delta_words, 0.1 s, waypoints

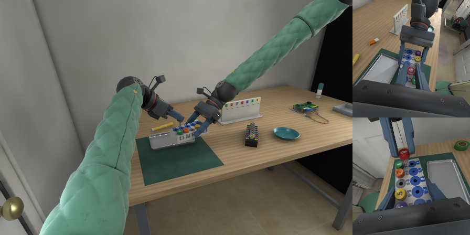R 38 367 661, -70 62 -35, -44 0 90, 70. L -8 298 642, 70 64 33, 44 -1 -90, 20. Camera 470, -3 42 91, 100 6 0

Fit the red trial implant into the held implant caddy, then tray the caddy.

R right 1 tipaway 0 close 10 L left 12 down 3 away 1 tipaway 0 close 20
